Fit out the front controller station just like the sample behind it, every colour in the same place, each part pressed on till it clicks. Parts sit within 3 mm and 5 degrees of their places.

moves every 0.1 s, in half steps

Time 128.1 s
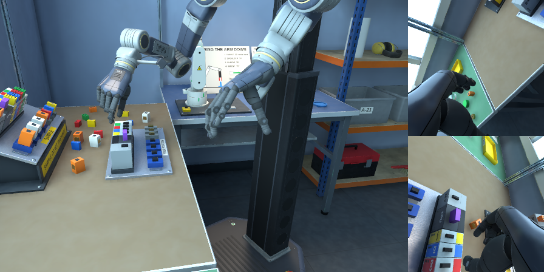C524 R435581463481598504476500403023t515521624i515573625m507544574r490541565l479539558e475558553 L518561393507592462598500519096t515512623i521394624m504394625r487393622l472396602e540557475

R471500543500536498500r500499501e524508505
R471500543500536498500
R473500543500538498500
R471498543498538498500
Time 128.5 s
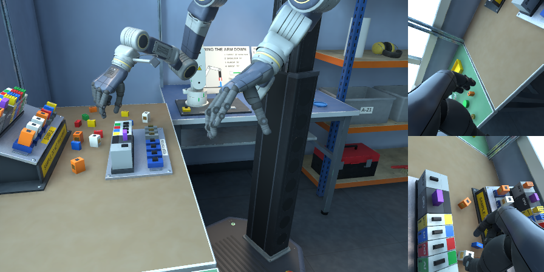C524 R428581473485598509450500413023t515521624i515573625m507544574r490540566l479539560e482560554 L518561393507592462598500519096t515512623i521394624m504394625r487393622l472396602e540557475

R471498543498536498500
R471498543498536498500
R471498543498536498500
R473500543498536498500
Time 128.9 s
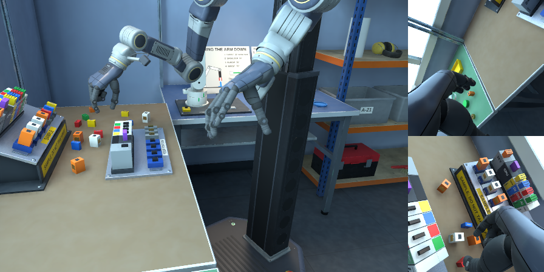C524 R421581482490599510428500431023t515521624i515573625m507544574r490540566l479539560e486562552 L518561393507592462598500519096t515512623i521394624m504394625r487393622l472396602e540557475

R471500543498536498500e502500498
R471498543498536498500
R471498545498536498500
R473500543498536498500
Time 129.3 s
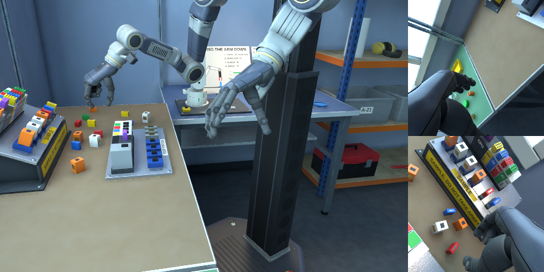C524 R414581492495599510411500454023t515521624i515573625m507544574r490540566l479539560e487563552 L518561393507592462598500519096t515512623i521394624m504394625r487393622l472396602e540557475

R473498543498536500500
R471498543498536500500
R471498543498536500500
R471498543498536500500e484494504
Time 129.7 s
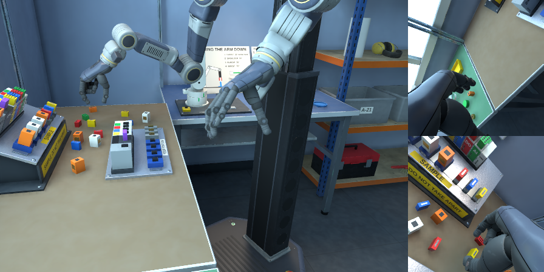C524 R408581501498600509402500480023t515521624i515573625m507544574r490540566l479539560e486563551 L518561393507592462598500519096t515512623i521394624m504394625r487393622l472396602e540557475

R473498543496536500500e484492506
R473498545496536500500
R471498545498536502500
R473500543498536502500
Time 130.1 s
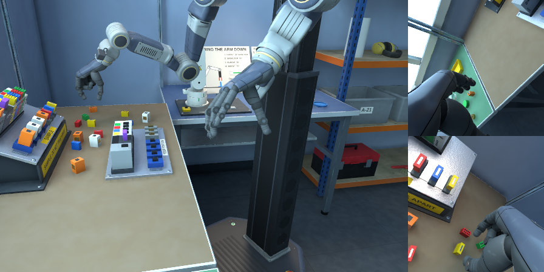C524 R401581511501600506400500508023t515521624i515573625m507544574r490540566l479539560e483561552 L518561393507592462598500519096t515512623i521394624m504394625r487393622l472396602e540556475

R473500543498536500500
R471502543496536500500
R471504543496536502500
R473508543498536502500
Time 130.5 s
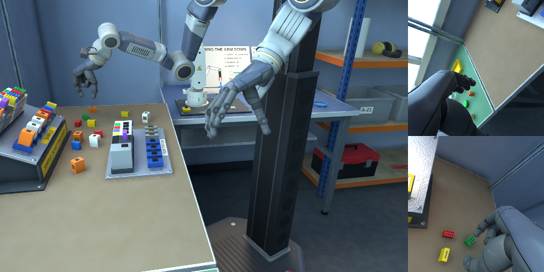C524 R394582521502600503407500536023t515521624i515573625m507544574r490540566l479539560e478560552 L518561393507592462598500519096t515512623i521394624m504394625r487393622l472396602e540556475

R475514545498536502500e480490504
R473524543498536504500
R473534541498534504500t500499500i500501500
R479546534498530502500
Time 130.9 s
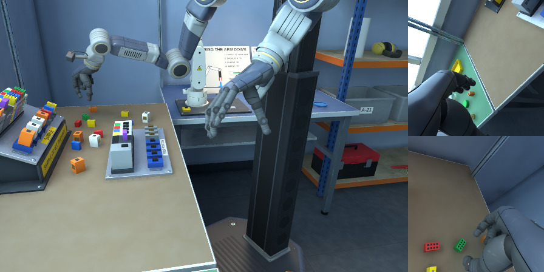C524 R387588530501600501420500560023t515520624i515573625m507544574r490540566l479539560e475558551 L518561393507592462598500519096t515512623i521394624m504394625r487393622l472396602e540556475

R485556526498522502500
R492556516500514502500
R498548506
R502528502
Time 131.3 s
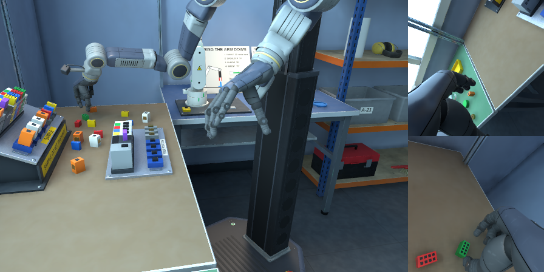C524 R385599534500600500427500569024t515520624i515574625m507544574r490540566l479539560e475559550 L518561393507592462598500519096t515512623i521394624m504394625r487393622l472396602e540556475

hold
hold
hold
hold
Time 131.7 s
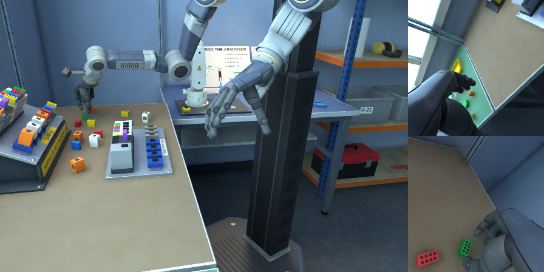C524 R385601534500600500427500569024t515520624i515574625m507544574r490540566l479539560e476559549 L518561393507592462598500519096t515512623i521394624m504394625r487393622l472396602e540556475

R502512498
R502524498500502500500t500504500i500497500
R502526498t500505500i500496500e498500502
R502522500
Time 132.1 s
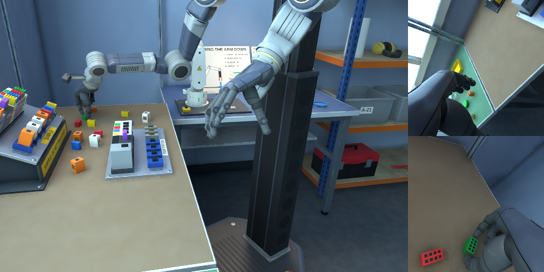C524 R385606534500600501428500569019t515523624i515571625m507544574r490540566l479539560e476559549 L518561393507592462598500519096t515512623i521394624m504394625r487393622l472396602e540556475

Rt500504500i500496500
Rt500504500i500496500
R502498500i500496500
Rt500504500i500496500
Rt501506499i501494499
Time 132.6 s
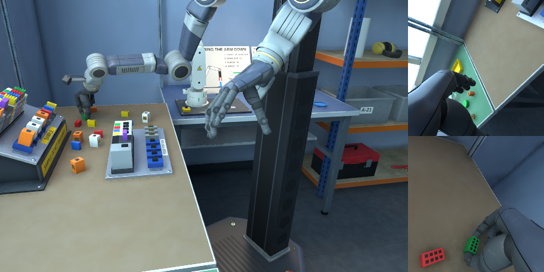C524 R385607534500600500428500569013t515527625i515567625m507544574r490540566l479539560e476559549 L518561393507592462598500519096t515512623i521394624m504394625r487393622l472396602e540557475

R502494500t502520494i503481494m500500497r500501498l500500498
R504468498t504532487i505470487r500500497l501500497
R506438496500498500500t504534485i505467485m500500497r500500497
R514418488498494500500t504534485i506466484m500500497r500500497l501501497
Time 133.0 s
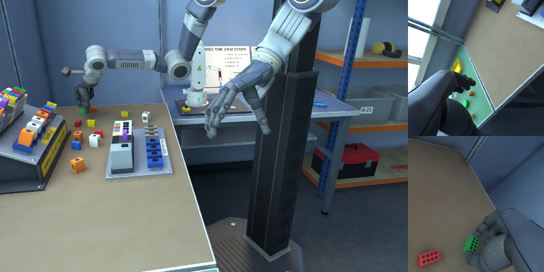C524 R385598533500600500427500568010t515530624i516566625m507544571r490540563l479539557e475559550 L518561393507592462598500519096t515512623i521394624m504394625r487393622l472396602e540557475

R525410475500488500500m500500497r500500497e496494508
R539414461500480500500i505466484m500500497r500500497l500500498e502498508
R551426449500476500500m500500497r500500497l500500498e508504502
R563446437500470498500e516510496
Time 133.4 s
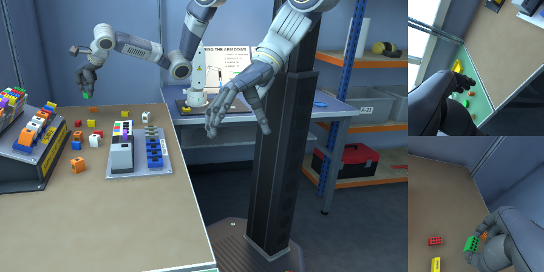C524 R394581524499600500417499556010t515530624i516566625m507544567r490540559l479540554e476559551 L518561393507592462598500519096t515512623i521394624m504394625r487393622l472396602e540556475

R569462431500466498500m500500497r500501497l500501498e524512491
R568476427500466500500e530514487
R570486427500466500500m500500497l500501498e532514485
R570492427500464498500
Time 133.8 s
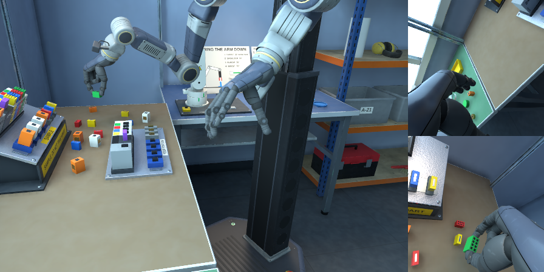C524 R409576508500600500405500532010t515530624i516566625m507544564r490541557l478541552e483562548 L518561393507592462598500519096t515512623i521394624m504394625r487393622l472396602e540556475

R571496429500464498500m500501498r499501499l500501499
R571500429500464500500
R570500427500464500500e536512483
R570500427500466500500r500502499e528508485
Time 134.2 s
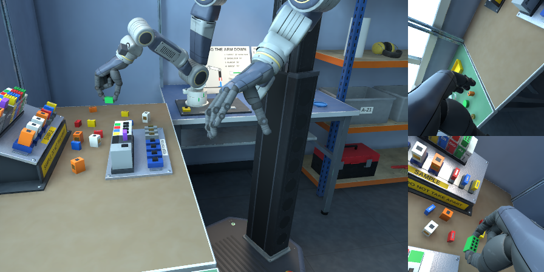C524 R425576492500600501400500505011t515530624i516566625m507545562r490542556l478542551e491565544 L518561392507592462598500519096t515512623i521394624m504394625r487393622l472396602e540556475

R569502429498466500500e528508483
R563508435498468498500e536508481
R555518445500472498500e553508473
R537530463500482500500e601508442
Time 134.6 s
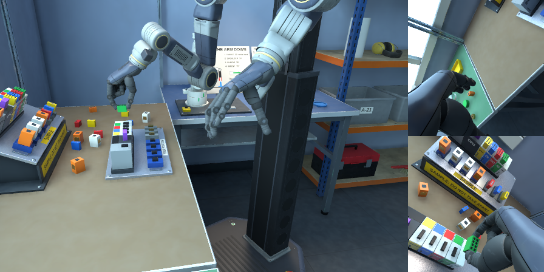C524 R437579478500600500402500482011t515530624i516566625m507545562r490543556l478542551e500567539 L518561392507592462598500519096t515512623i521394624m504394625r487393622l472396602e540556475

R520536484498492500500e628500417
R508524494e585494440
Re528496479
hold
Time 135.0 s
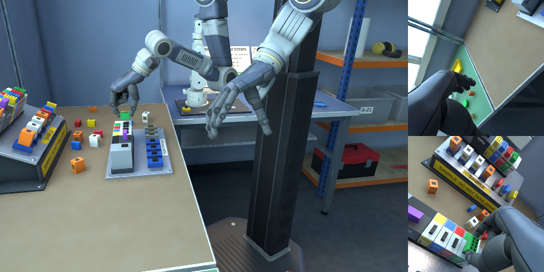C524 R439583477500600500402500481011t515530624i516566625m507545562r490543556l478542551e518567528 L518562392507592462598500519096t515512623i521394624m504394625r487393622l472396602e540557475

hold
hold
hold
R504506502
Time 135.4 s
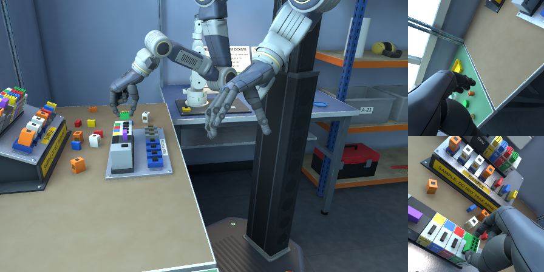C524 R439584477500600500402500481011t515530624i516566625m507545562r490543556l478542551e518567528 L518561392507592462598500519096t515512623i521394624m504394625r487393622l472396602e540557475

R506516504500502500500
R504520504
R502518504
R502520502
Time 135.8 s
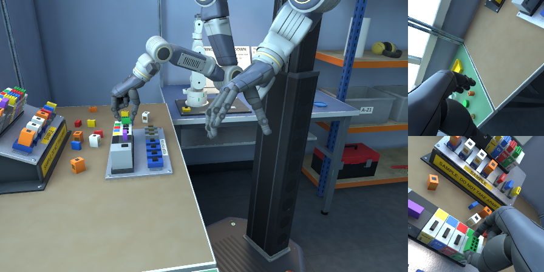C524 R439588478500600500402500481011t515530624i516566625m507545562r490543556l478542551e524565525 L518561392507592462598500519096t515512623i521394624m504394625r487393622l472396602e540557475

R502522500
R502526502502502500500
R502532502
R502532502
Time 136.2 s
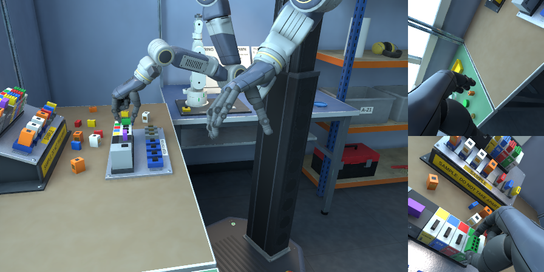C524 R439589477498600499402498482010t515530623i516566625m507545562r490543556l478542551e527564524 L519561392507592462598500519096t515512623i521394624m504394625r487393622l472396602e540556475

R502530502502500496500
hold
hold
R502516502
R502506500t503526490i503474490
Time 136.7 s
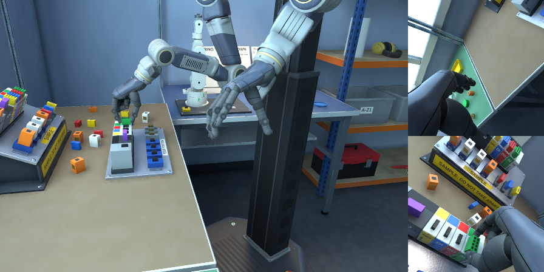C524 R439589477498600500402498482010t515530623i516566625m507545562r490543556l478542551e526565524 L519562392507592462598500519096t515512623i521394624m504394625r487393622l472396602e540557475

R502504500t501509498i501490498
R502502502t500499500i501500500
Rt501498500i502502500
Rt501498500i501503500
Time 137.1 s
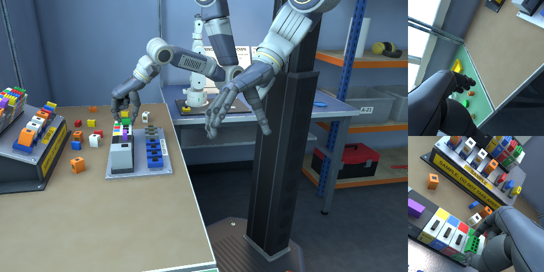C524 R439589477500600500402500482014t514527624i516568625m507545562r490543556l478542551e525565525 L518562392507592462598500519096t515512623i521394624m504394625r487393622l472396602e540557475

Rt500497500i500503500
R502494502500498500500t500493500i499506500m500499505r500498504l501498503
R498472502m500499506l500499503
R492454506500494500500i499502500m499501507r500498507l501498505e448512523
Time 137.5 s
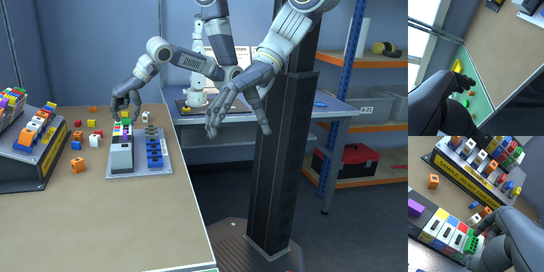C524 R439586477500600500402500481022t515522624i516574625m507544566r490542559l478540553e523566526 L518561392507592462598500519096t515512623i521394624m504394625r487393622l472396602e540557475

R474466523500480500500t500498501m499500506r500500504l500499503
R459486533500468498500m500500505r500500504
R451496537500464500500m500500502r500500502l500500502
R449498539500464500500m500500502r500500502
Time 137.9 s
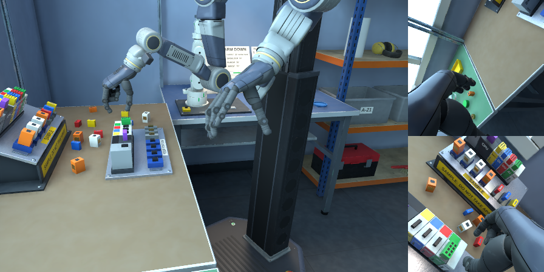C524 R431582483500600501408500461024t514520625i515574625m506544573r490541564l478539557e511568532 L518561392507592462598500519096t515512623i521394624m504394625r487393622l472396602e540556475

R451498537498464500500r500500502
R451500537498464500500l501500502
R451500537498464500500m500500501r500499501
R453498537500464500500r500499501e435480563
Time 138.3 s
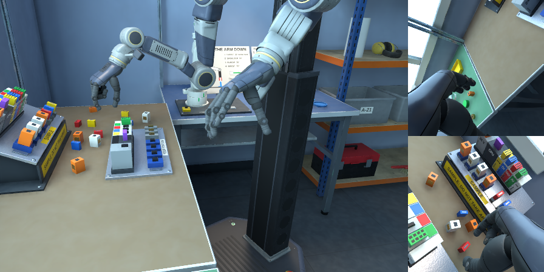C524 R419582492500600500422500437024t515520625i515574625m506544574r490541566l479539559e497566544 L518561392507592462598500519096t515512623i521394624m504394625r487393622l472396602e540556475

R453498535500464500500
R451500535498464500500
R451500535498464500500
R453498535500464500500
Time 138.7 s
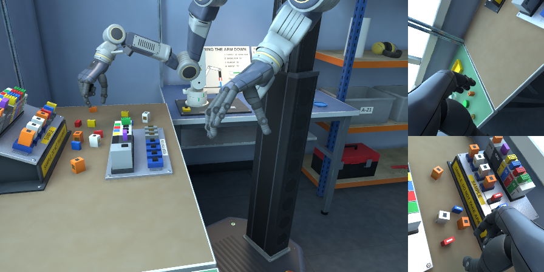C524 R408582500500600500443501418024t515520625i515574625m506544574r490540566l479539560e483560556 L518561393507592462598500519096t515512623i521394624m504394625r487393622l472396602e540556475

R453500535500464500500
R453504537498464502500
R453510537498464502500
R451514535500464500500
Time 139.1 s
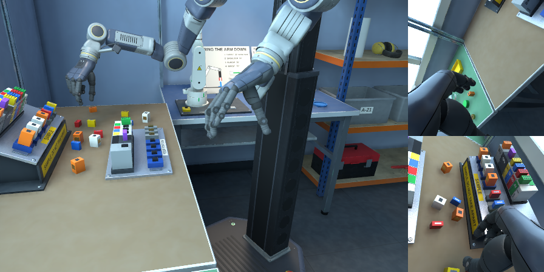C524 R396584508500600500468500405024t515520625i515574625m506544574r490540566l479539560e470551562 L518561393507592462598500519096t515512623i521394624m504394625r487393622l472396602e540556475

R453522533500464500500
R455532533500466502500
R463544529500472502500
R472552523500478500500
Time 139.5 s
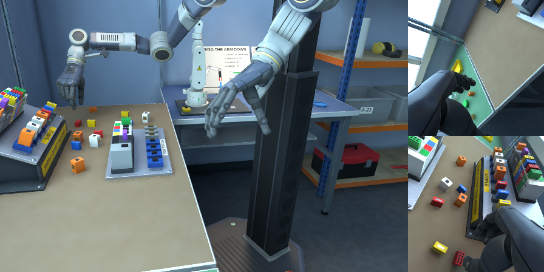C524 R386591515500600500493500400024t515520625i515574625m506544574r490540566l479539560e458543560 L518561393507592462598500519096t515512623i521394624m504394625r487393622l472396602e540556475

R484554514500488500500
R494548506502494502500
R502528502
hold
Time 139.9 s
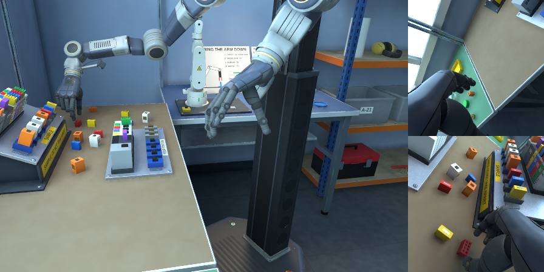C524 R383601517501600500499500400024t515520625i515574625m506544574r490540566l479539560e454541557 L518561393507592462598500519096t515512623i521394624m504394625r487393622l472396602e540556475

R504500500
hold
hold
hold
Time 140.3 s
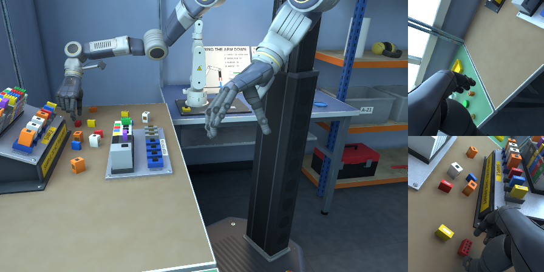C524 R383601517500600500499500400024t515520625i515574625m506544574r490540566l479539560e454541557 L518561393507592462598500519096t515512623i521394624m504394625r487393622l472396602e540556475

R502510500
R504522500t501505500i500497501
R504526498t501506500i500496501
R502522498i500495500
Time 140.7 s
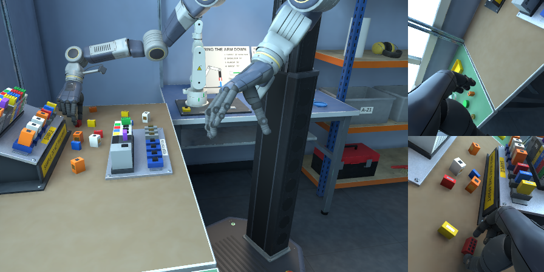C524 R384606517500600500499500400018t515524625i515571626m506544574r490540566l479539560e454542555 L518561393507592462598500519096t515512623i521394624m504394625r487393622l472396602e540556475

R502512500t500505500i500493500
Rt500505500i500493500
Rt499505500i500494500
Rt500507498i501492498
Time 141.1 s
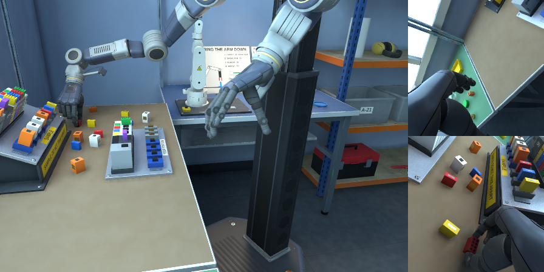C524 R383607517500600500499500400013t515527625i515567626m506544574r490540566l479539560e454542555 L518561393507592462598500519096t515512623i521394624m504394625r487393622l472396602e540556475

Rt502520493i503479492m500500497r500500497l500500498
R502492498t504533486i506468485
R504466498498502500500t504536484i506466483m500500497r500500497l501500497e504496518
R508436498498504500500t504537484m500500497r500500497
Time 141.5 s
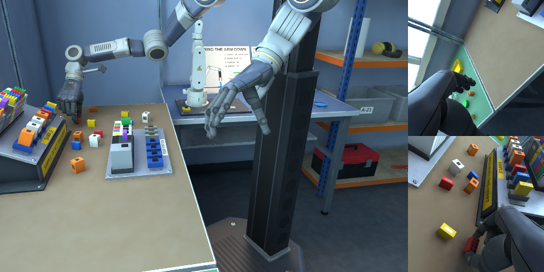C524 R384602517500600500498500400011t515528624i516564625m506544571r490540563l479539557e454542556 L518561393507592462598500519096t515512623i521394624m504394625r487393622l472396602e540556475

R518414490500510500500t504536484i506466484m500500497r500500497l501500498
R528406479500516500500m500500497r500500497l500500498
R541416469500526500500m500500497r500500497l500500498
R551434461500532500500
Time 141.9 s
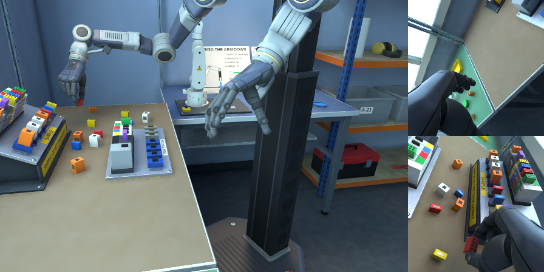C524 R389585513500600500486500401011t514529624i517565626m506544568r490540560l479540555e461545562 L518561393507592462598500519096t515512623i521394624m504394625r487393622l472396602e540557475

R553452457500536500500t505535484i505465483m500500497r500501497l500501498e546530507
R553466455500536498500
R555476455500536498500t506535484m500500497l500501498
R555484457500536500500
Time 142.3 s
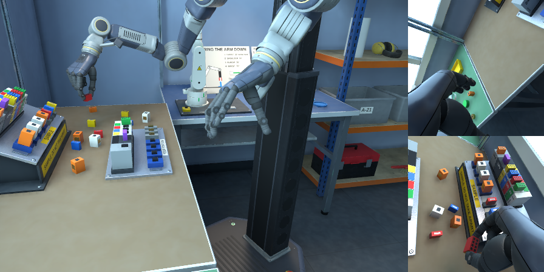C524 R402577502500600500456500410011t515529624i516565625m506544564r490541557l479541552e472552562 L518561393507592462598500519096t515512623i521394624m504394625r487393622l472396602e540556475

R553488457500536500500m500501498r499501499l500501499
R553492457500536500500
R555496457500536500500
R555498457500536500500r500502499
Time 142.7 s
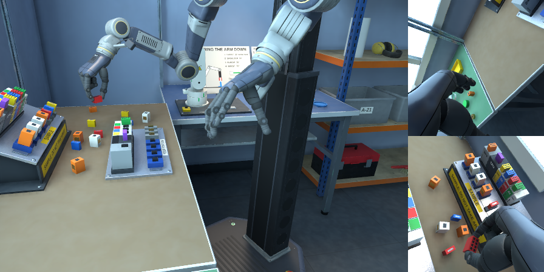C524 R414576492500600500433500426011t516529624i516565625m506545563r490542556l478542551e483560555 L518561393507592462598500519096t515512623i521394624m504394625r487393622l472396602e540556475

R553500457500536500500
R553500457500536498500e535520463
R553498459500536498500e531514467
R553498459500536500500e529512467
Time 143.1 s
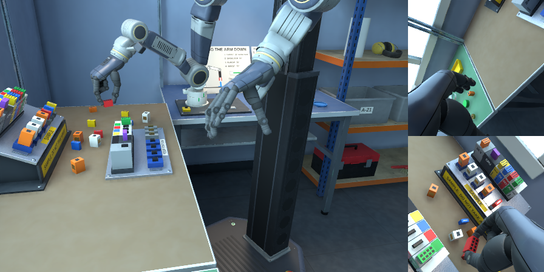C524 R425576483500600500415500448011t516529624i516565625m506545563r490543556l478542551e492565546 L518561392507592462598500519096t515512623i521394624m504394625r487393622l472396602e540556475

R553498459500536502500
R553500459500536500500
R553508459502534500500
R549516461502532500500
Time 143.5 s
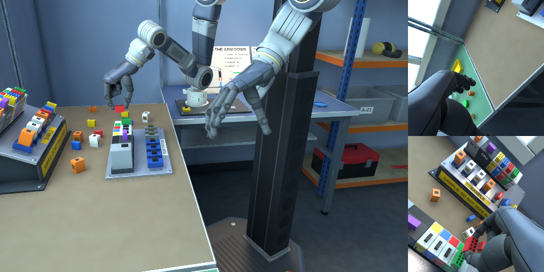C524 R437577474500600500404500472011t516529624i516565625m506545563r490543556l478542551e495567540 L518561392507592462598500519096t515512623i521394624m504394625r487393622l472396602e540556475

R533530473500524500500
R518540488500512500500
R508528496
R504508500
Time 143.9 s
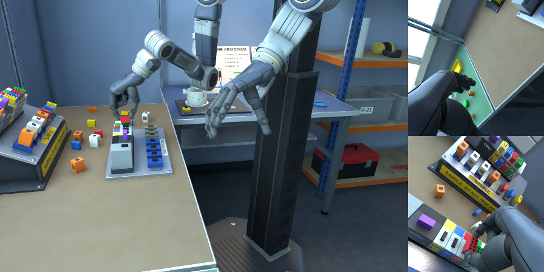C524 R440583471500600500402500480011t516529624i516565625m506545563r490543556l478542551e501567537 L518561392507592462598500519096t515512623i521394624m504394625r487393622l472396602e540556475

hold
hold
R500508504
R500516506
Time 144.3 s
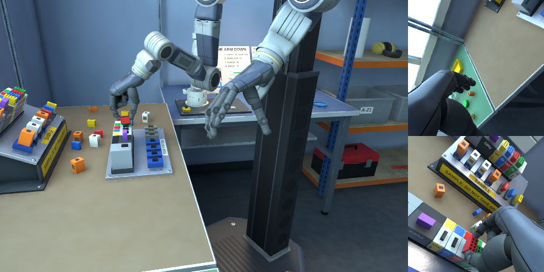C524 R440584471500600500402500480011t516529624i516565625m506545563r490543556l478542551e503568537 L518561392507592462598500519096t515512623i521394624m504394625r487393622l472396602e540556475

R502518504
R502518502
R502520502
R502522500e545496475
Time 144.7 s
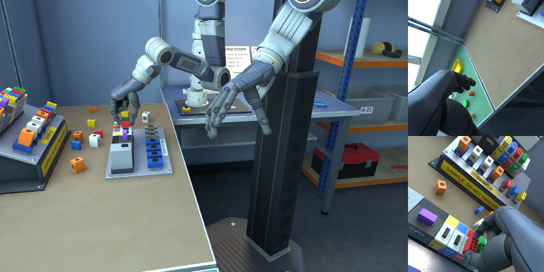C524 R440588472500600500402500480011t516529624i516565625m506545563r490543556l478542551e512567533 L518561392507592462598500519096t515512623i521394624m504394625r487393622l472396602e540556475

R502528500e544496477
R500532500t503535485
R500532502
R500532502
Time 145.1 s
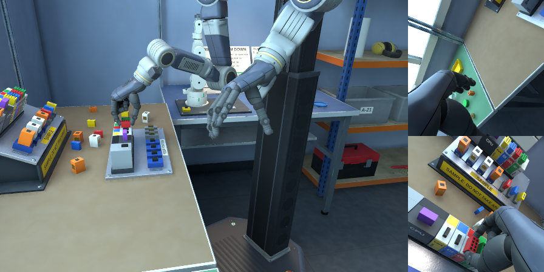C524 R440589472498600499402498480011t516528624i516564625m506545563r490543556l478542551e517567530 L519561392507592462598500519096t515512623i521394624m504394625r487393622l472396602e540556475

hold
hold
R500518500
R500506500t502527490i504473489
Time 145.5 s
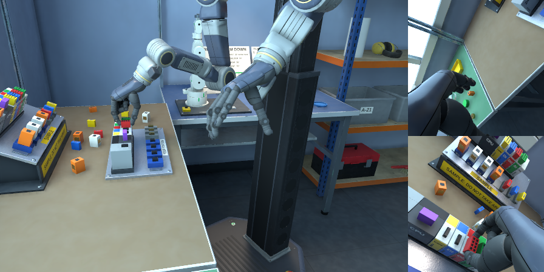C524 R440588471499600500402498480011t516528624i516564625m506545563r490543556l478542551e516567531 L519562392507592462598500519096t515512623i521394624m504394625r487393622l472396602e540556475

R500504500t500510498i501490498
R500502502t500499500i499501500
Rt500499500i499502500
Rt500498500i500503500
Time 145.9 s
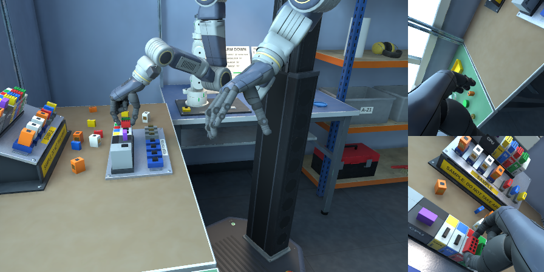C524 R440588472500600500402500480015t516526624i516566625m506545563r490543556l478542551e513568532 L518562392507592462598500519096t515512623i521394624m504394625r487393622l472396602e540557475

Rt500497500i500504500
R502494500t499493500i499508500m500499505r500498504l500499502
R502470502t499494500i499506500m500499506r500499503l501498505
R500450510500496500500t499497500m500500506r500498507l500499504
